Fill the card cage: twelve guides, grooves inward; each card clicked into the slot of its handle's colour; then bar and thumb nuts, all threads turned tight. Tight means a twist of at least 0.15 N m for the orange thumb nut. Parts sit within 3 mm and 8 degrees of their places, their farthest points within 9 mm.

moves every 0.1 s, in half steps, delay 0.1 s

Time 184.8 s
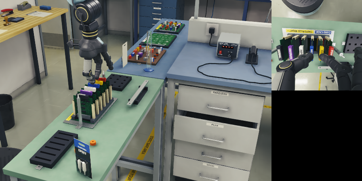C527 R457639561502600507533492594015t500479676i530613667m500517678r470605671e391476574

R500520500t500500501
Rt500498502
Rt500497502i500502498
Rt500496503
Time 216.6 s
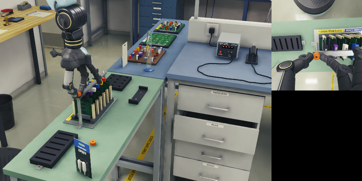C527 R445638526499600500551501586015t500479675i530606671m500517678r470606671e385474555

R498498499500604500500
R498498499500602500500i500495503
R500498500500602500500
R499498502499604502500
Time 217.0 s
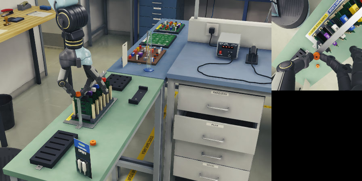C527 R445638526498600501596502527015t500479675i530600674m500517678r470599675e388475563

R497498501499606502500e521508548
R499500502500606500500
R499498502500606500500
R497498501500604500500
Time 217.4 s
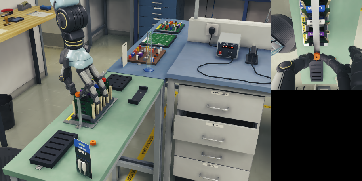C527 R445638526498600502587502451015t500479675i530599675m500518678r470599675e392477572

R499500502500604500500
R499498502500604500500
R499498502500604500500
R499498502499604502500e521520553
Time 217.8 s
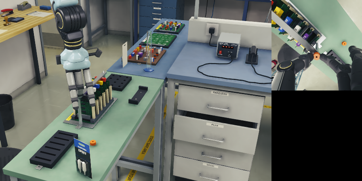C527 R445638526499600502527502404015t500479675i530599675m500518678r470599675e396479580

R500498500500602500500
R500498500500600500500
R500498500500600500500
R501498503500598500500e523528556
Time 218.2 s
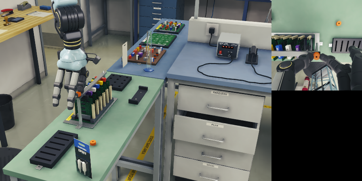C527 R445637526501600502454502411015t500479675i530599675m500518678r470599675e400483590

R500498500500596500500
R500498500500596500500
R500498500499596502500
R500498500497596501500
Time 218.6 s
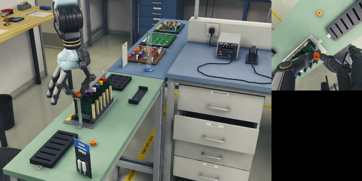C527 R445637526501600501407502464015t500479675i530599675m500518678r470599675e405489601

R500498500498594499500
R500498500500592500500
R501498498500592500500
R500498500500590500500e520546546
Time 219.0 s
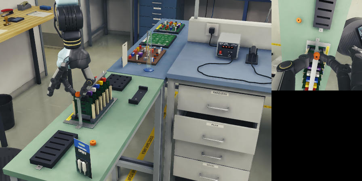C527 R445637526501600500405501532015t500479675i530599675m500518678r470599675e409497611

R500498500500588500500
R501498498500586500500t500504499m500491497
R501498498500574500500t500501500m500498500
R500498500500556500500t500499500m500501500
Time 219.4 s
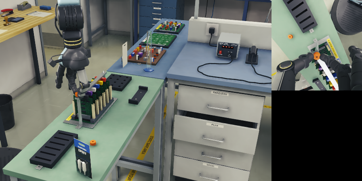C527 R445637526501600499443501582015t500479675i530599675m500518678r470599675e413506620

R500498500500530500500
R500500500500510500500t500499499m500500499
Rm500501499
Rt500498500m500502500
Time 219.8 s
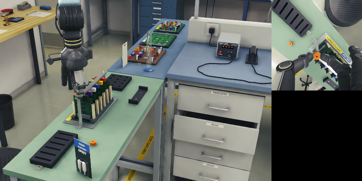C527 R445637526500600499461501592019t500478675i530599675m500520678r470599675e414510623

R498500499500490500500m500502499
R498498499500462500500i500503498m500502500r500503498e494484490
R498498499500434500500i500514491r500514491
R500498500500418500500i500519487r500519487
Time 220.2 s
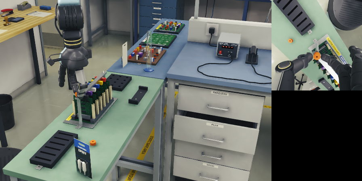C527 R445637526501600499444501583022t500476675i530600674m500522678r470601674e414508622

R500498500500412500500i500519487r500519487
R500498500500410500500t500499500i500513490r500513490e481460462
R500500500500408500500i500508494r500507494
R500500500500408500500i500504496r500503497
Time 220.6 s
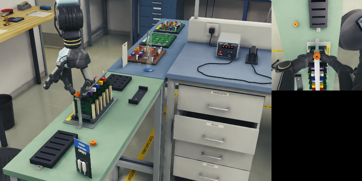C527 R445637526501600500405501532023t500476675i530621660m500522678r470622660e410499614

R500498500500408500500i500503498r500505496
R500498500500408500500r500505496
R500500500500406500500r500504496e480468454
R500500500500404500500r500501499
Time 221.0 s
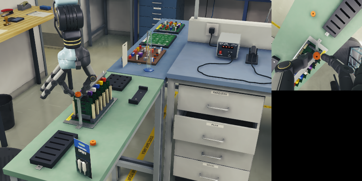C527 R445637526501600501406501465023t500476675i530625657m500523678r470624658e405491604

R500500500500402500500r500502498
R500498500500402500500
R500498500500402500500
R499500502502400501500
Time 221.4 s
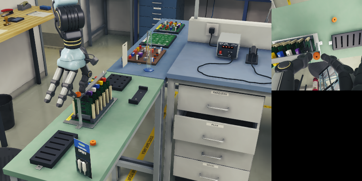C527 R445637526500600501454501411023t500476675i530625657m500523678r470623659e401485593

R499500502502398501500e484482456
R500500500500398500500
R500498500500398500500
R498500499500398500500
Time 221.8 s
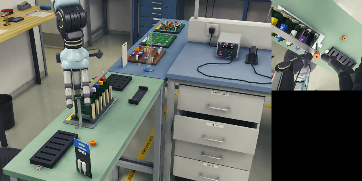C527 R445637526499600502527502404023t500476675i530625657m500523678r470623659e397480584

R500500500500398500500
R499500502502398501500
R500498500502396501500
R499500497500394500500
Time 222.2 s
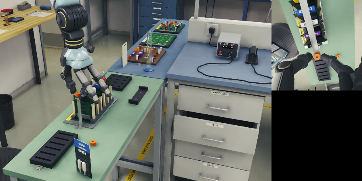C527 R445637526498600501586502449023t500476675i530625657m500523678r470623659e393477574

R500500500500394500500
R499500502500394500500e483492467
R500498500500394500500
R500500500502394501500
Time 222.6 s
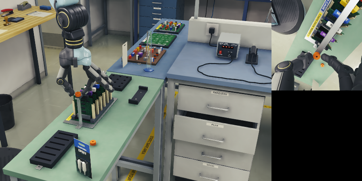C527 R445637526498600500597502526023t500476675i530625657m500523678r470623659e389475566

R500500500502394501500
R500500500500396500500
R500498500500396500500
R500500500500398500500
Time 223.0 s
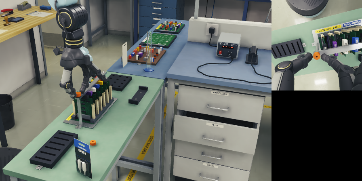C527 R445637526498600499550502587023t500476675i530625657m500523678r470623659e386474558

R498500499500398500500
R499500502500398500500
R500500500502398501500e484500465
R501500498502398501500
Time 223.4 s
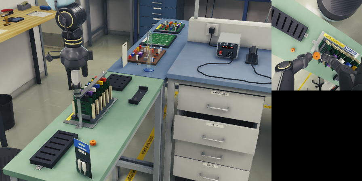C527 R445637526499600498476502597023t500476675i530625657m500523678r470623659e382473550

R500502500501398498500
R499502502501400498500m500499500r500502498
R500502500500416500500t500504500m500495500
R501502498500440500500
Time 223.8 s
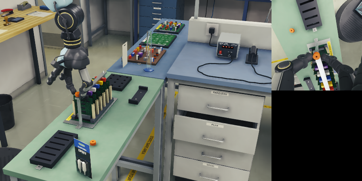C527 R445637526501600499417501555023t500476675i530625657m500522678r470623659e378474542

R500500500500490500500t500504501r500502498e495502479
R500500500500538500500t500499500m500498499e501500498
R500502500500576500500t500502499i500498502m500494498r500501499
R500500500500596500500t500505498i500494505m500489496r500497502
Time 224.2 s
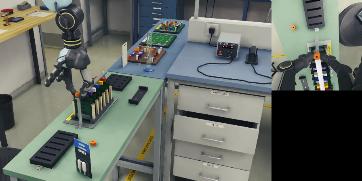C527 R445638526501600499418501557018t500478676i530625657m500520678r470622660e377475538

R500500500500604500500t500507497i500493506m500487495r500493505
R500500500500604500500i500493506r500492506
R500498500500604500500t500508498i500492506m500488496r500495504
R500498500500604500500i500492506r500498501
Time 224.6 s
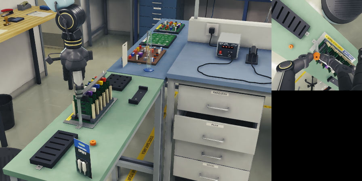C527 R445638526499600499480501598015t500479675i530618663m500518677r470610669e381474546

R500500500500604500500i500492506
R500500500500602500500i500492505r500499500
R500500500500602500500t500507497i500494504r500495503
R500500500500604500500i500497502r500493504
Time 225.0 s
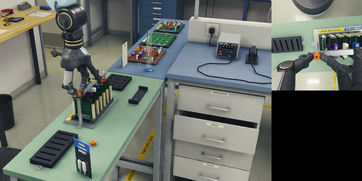C527 R445638526499600499554501584015t500479676i530607671m500518678r470608670e384474554

R500500500499604502500i500497502r500493504e521504544
R500500500499604502500
R500500500500606500500i500499500r500496502
R498500499500608500500
